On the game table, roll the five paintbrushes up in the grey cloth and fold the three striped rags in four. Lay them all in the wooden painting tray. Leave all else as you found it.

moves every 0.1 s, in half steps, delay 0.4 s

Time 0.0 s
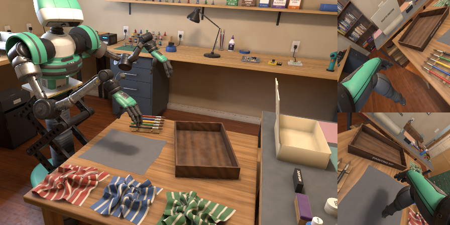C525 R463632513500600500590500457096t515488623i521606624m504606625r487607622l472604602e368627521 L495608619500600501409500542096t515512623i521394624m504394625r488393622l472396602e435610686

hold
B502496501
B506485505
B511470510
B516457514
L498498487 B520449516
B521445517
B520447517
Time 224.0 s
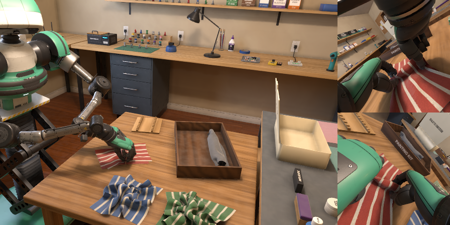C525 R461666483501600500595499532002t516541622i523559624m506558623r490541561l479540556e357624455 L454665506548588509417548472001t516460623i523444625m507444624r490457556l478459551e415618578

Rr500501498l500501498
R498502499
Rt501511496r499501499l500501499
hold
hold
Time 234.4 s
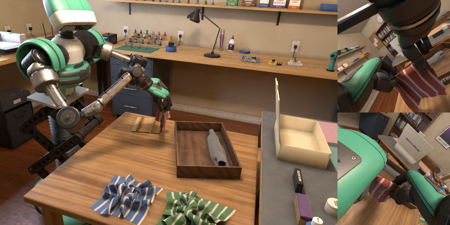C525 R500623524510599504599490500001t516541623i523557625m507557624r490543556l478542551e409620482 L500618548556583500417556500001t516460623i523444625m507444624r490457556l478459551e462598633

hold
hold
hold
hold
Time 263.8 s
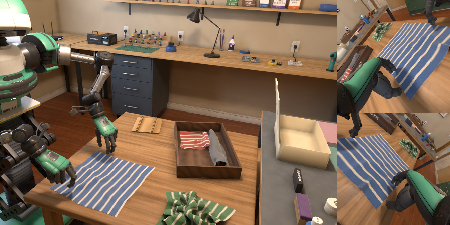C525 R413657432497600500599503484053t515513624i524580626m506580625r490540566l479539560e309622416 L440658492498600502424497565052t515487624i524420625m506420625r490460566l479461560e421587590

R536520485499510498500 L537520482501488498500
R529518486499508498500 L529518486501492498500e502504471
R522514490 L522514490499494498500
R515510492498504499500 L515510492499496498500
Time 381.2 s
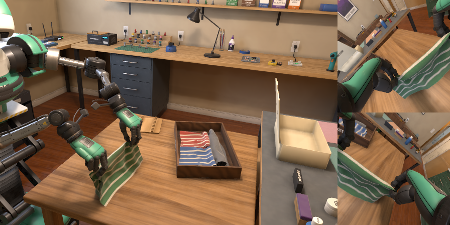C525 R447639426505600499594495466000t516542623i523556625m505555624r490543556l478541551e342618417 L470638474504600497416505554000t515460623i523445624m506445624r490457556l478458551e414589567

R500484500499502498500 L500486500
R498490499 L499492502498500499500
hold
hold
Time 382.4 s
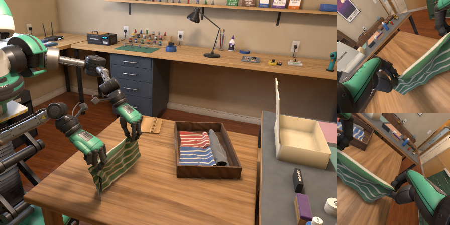C525 R446634426506600497593493464000t516542623i523556625m505555624r490543556l478541551e343617417 L470633474506600496416507554000t515460623i523445624m506445624r490457556l478458551e414587568

hold
R496498499500504500500 L505498491501506498500
R492498498501512498500 L509498482499512498500
R488498497499518498500 L514496473497518497500
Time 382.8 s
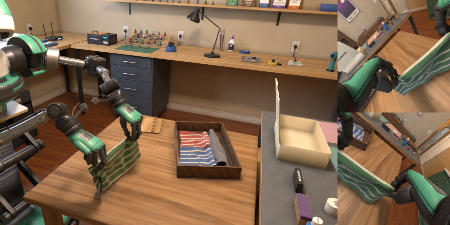C525 R446634426506600497593493464000t516542623i523556625m505555624r490543556l478541551e343617417 L470633474506600496416507554000t515460623i523445624m506445624r490457556l478458551e414587568

R485498494497522497500 L518496468497522497500
R481498492497526497500 L519496462497524497500
R479498492497530497500 L519496462495524494500
R479498494497530497500 L519496464495524494500
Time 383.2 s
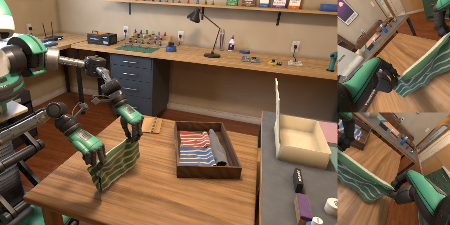C525 R446633426507600497592493461000t516542623i523556625m505555624r490543556l478541551e343617417 L471633472506600495418508557000t515460623i523445624m506445624r490457556l478458551e415587567

R480496496497530497500 L516498465497524497500
R480498496497530497500 L514498467497522497500
R480498496497530497500 L512498466495522496500
R480500498495530496500 L512498466495522496500
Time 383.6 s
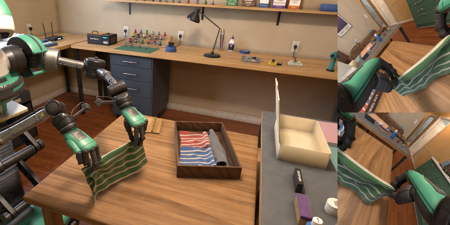C525 R442633424509599493581489443000t516542623i523556625m505555624r490543556l478541551e342619418 L476633463508599491431512571000t515460623i523445625m506445624r490457556l478458551e415587561

R480500503495530496500 L510500465497524497500
R482500505496530499500 L508500465497524497500
R484500504496528499500e509496511 L508498465494524498500
R486500504496524499500 L508498465494524498500
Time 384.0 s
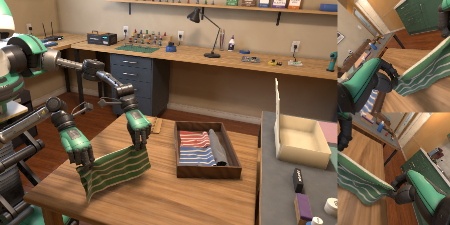C525 R438633423509599489566486427000t516542622i523556625m505555624r490543556l478541551e342621420 L479633456508599488444515581000t515460623i523445625m506445624r490457556l478458551e415588553

R487500502496522499500 L508498467497522497500
R489500503496518499500 L506498471497518497500
R491498504498514499500 L505498476497516497500
R493498502498512499500 L503500482499512498500
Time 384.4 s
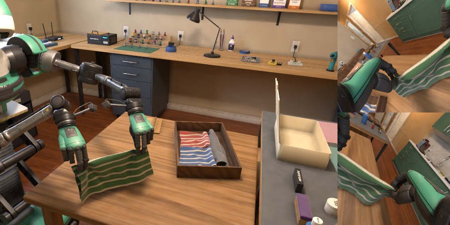C525 R434633424509598484549482415000t516542622i523556625m505555624r490543556l478541551e343621423 L481633449507598483459518589000t515460623i523445625m506445624r490457556l478458551e414589543

R494500500498510499500 L504500487499508498500
L502498492
L501500498501502498500
hold
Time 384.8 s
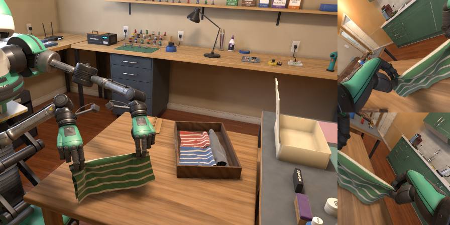C525 R432633424507598482538480410000t516542622i523556625m505555624r490543556l478541551e344621426 L482633443505598480471520594000t515460623i523445625m506445624r490457556l478458551e412587530

hold
hold
L498498499
hold
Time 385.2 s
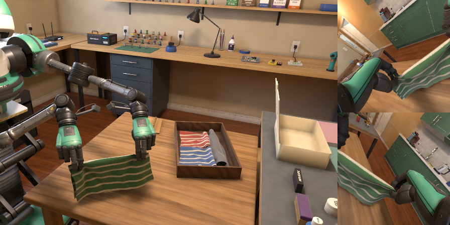C525 R431633424507598480535479409000t516542622i523556625m505555624r490543556l478541551e345621426 L483633441506598480474521594000t515460623i523445625m506445624r490457556l478458551e410585524

hold
hold
hold
hold
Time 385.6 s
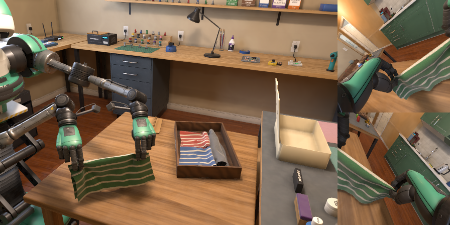C525 R431633424507598480535479409000t516542622i523556625m505555624r490543556l478541551e345621426 L483633441506598480474521594000t515460623i523445625m506445624r490457556l478458551e410585524

hold
hold
hold
hold
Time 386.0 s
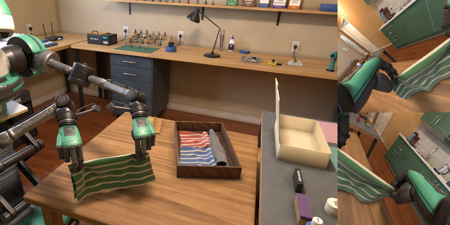C525 R431633424507598480535479409000t516542622i523556625m505555624r490543556l478541551e345621426 L483633441506598480474521594000t515460623i523445625m506445624r490457556l478458551e410585525

hold
hold
hold
hold
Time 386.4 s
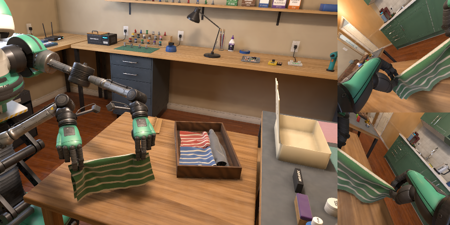C525 R431633424507598480535479409000t516542622i523556625m505555624r490543556l478541551e345621426 L483633441506598480474521594000t515460623i523445625m506445624r490457556l478458551e410585525

hold
hold
R496504513 L497504512498500501500
R492508527499500498500 L493510525
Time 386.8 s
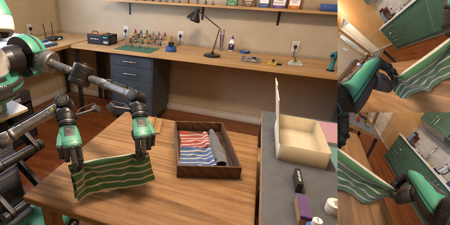C525 R431633424507598480535479409000t516542622i523556625m505555624r490543556l478541551e345621426 L483633441506598480474521594000t515460623i523445625m506445624r490457556l478458551e410585525

R489512536497500497500 L489514536496500499500
R487514538494500498500 L487514538494502498500
R487516538494500498500 L486516540494502500500
R487516536494500498500 L485518537494500500500e504520564
R487520536496500499500 L487520536494500498500e501518561
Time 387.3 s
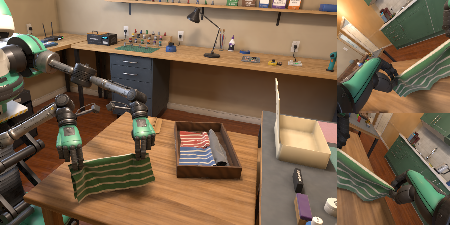C525 R431634426508598480535479409000t516542622i523556625m505555624r490543556l478541551e344622427 L482634444506598479474521594000t515460623i523445625m506445624r490457556l478458551e411588530

R487522536494500498500 L487520536494500498500
R488526534494500498500 L488524534494500500500
R489526532494500498500 L491524531494500500500
R489528530494500498500 L489526530492500498500
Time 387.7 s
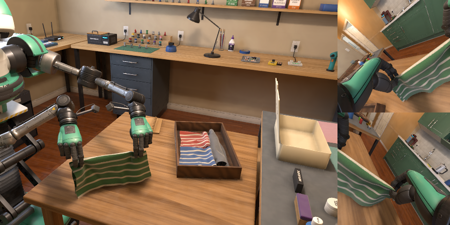C525 R428637434509597476535475410000t516542622i523556625m505555624r490543556l478541551e343624430 L479637451507597476474525593000t515460623i523445625m506445624r490457556l478458551e413594545

R489528530493500496500 L489526530492500498500
R489528532493500496500 L489528532492500500500
R489528530492500498500 L491528531492500500500
R492528529492500498500 L491530531492500498500
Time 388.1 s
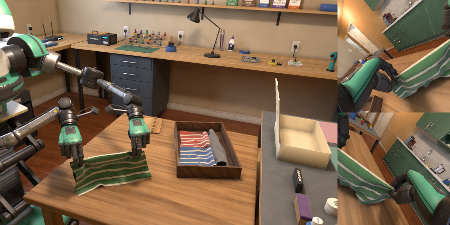C525 R426642440510596473535471411000t516542622i523556625m505555624r490543556l478541551e342627434 L477641458508596472475529592000t515460623i523445625m506445624r490457556l478458551e412599555

R491530531492500498500 L490530528492500498500
R489530530495500496500e498506514 L490530528492500498500
R489530530493500496500 L492528529492502498500
R489528530492500498500 L491528531492502498500
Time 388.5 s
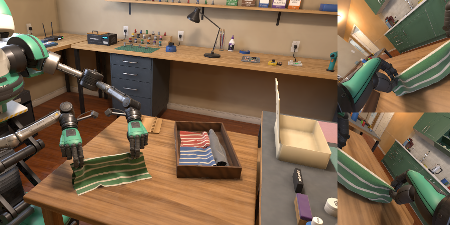C525 R424648447512594467534465413000t516542622i523556625m505555624r490543556l478541551e340629437 L475648465509594466475535590000t515460623i523445625m506445624r490457556l478458551e409604563

R489528532492500498500 L489528530492500500500
R489526532492500498500e502500515 L489526532492500500500
R489524530492500498500 L490526535492500498500
R492520529494500498500 L490524533492500498500
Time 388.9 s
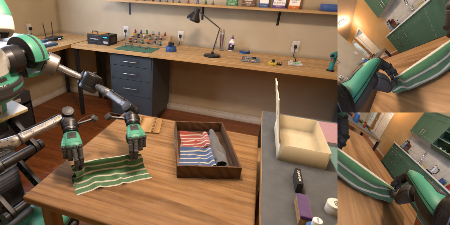C525 R422655453515591462533460415000t516542622i523556625m505555624r490543556l478541551e340631441 L473654471511591461476541588000t515460623i523444625m506445624r490457556l478458551e406609569

R490520526494500498500 L490524528492500498500
R492514521495500496500 L491518522494500498500
R494510515 L495512517
R498504508 L497506510498500499500
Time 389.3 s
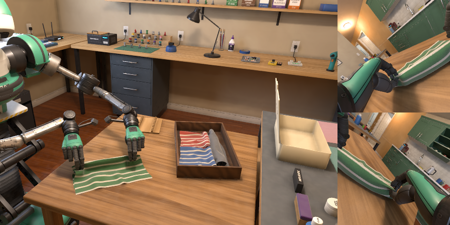C525 R420660460516589457532454417000t516542622i523556625m505555624r490543556l478541551e340631445 L471660477512589456477546586000t515460623i523444625m506445624r490457556l478458551e401613574

R499502504
hold
hold
hold
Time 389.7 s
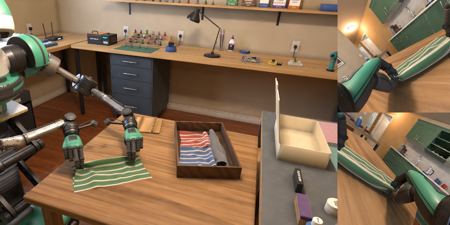C525 R418664464518587454531450419000t516542622i523556625m505555624r490543556l478541551e339632449 L469664482514587452477550584000t515460623i523444625m506445624r490457556l478458551e397617577

hold
R500500500498500499500t500507497i499496498m500497498r500500501 Lt501492497i499504498m500504498r500500501l500500501
Rt499497500i500504500m501505500r500500503l500500502 Lt500502500i500496500m500496500r500500503l501502503
R500498500t499485502i500512501m501513501r500498508l501498507 L500498500t500513502i500488501m500487501r500502508l501502506
Rt499481502i500514501m501515501r500499506l500499505 Lt500518502i501486501m500485501r500501506l501502506
Rt499484502m500511501r500499503l500499503 Lr500501503
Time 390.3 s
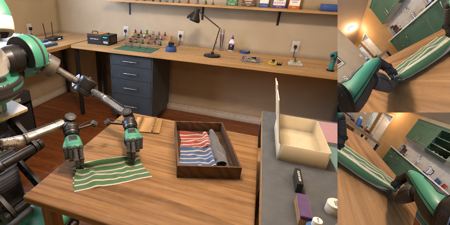C525 R418664465518587454531451419000t516542622i523556625m505555624r490543556l478541551e339632449 L469664482514587452477550584000t515460623i523444625m506445624r490457556l478458551e397617578

Rr500500502l500500502 Li500495500r500500502l500501503
Rr500500502 Lr500500502l500500502
Rt500496500
Rt500496500r500500502l501500501 Lr500500502l500500501
